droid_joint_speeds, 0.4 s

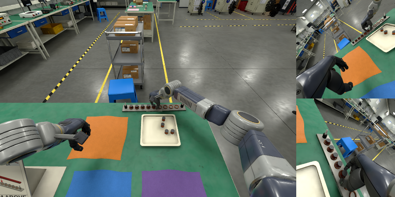R joints 14 71 -81 47 72 -46 -3, 677 -39 25, 0 1 -100, 82 57 0, 15, tips 15 26 124, 15 68 125, 7 42 71, -10 40 63, -22 40 57. L joints 86 96 -86 140 64 -67 61, 357 241 173, 0 0 -100, -100 0 0, 42, tips 15 -18 125, 23 -75 125, 6 -75 125, -10 -40 66, -21 -39 60. Torso joints 524. Base. Head 0 43. Camera 116 1 611, 73 0 -68, 0 -100 0

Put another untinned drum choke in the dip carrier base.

[0.03, 0.03, 0.01, 0.06, -0.01, -0.05, 0.04, 0.85, 0.000, 0.000, 0.000, 0.000, 0.000, 0.000, -0.002, 0.001, 0.004, 0.000, 0.002, 0.001, 0.003, -0.001, 0.001, 0.00, 0.00, 0.00, 0.00, 0.00, 0.00, 0.00, 0.57, 0.000, 0.000, 0.000, 0.000, 0.000, 0.000, 0.000, 0.000, 0.000, 0.000, 0.000, 0.000, 0.000, 0.000, 0.000, 0.000, 0.000, 0.000, 0.000, 0.00, 0.00]
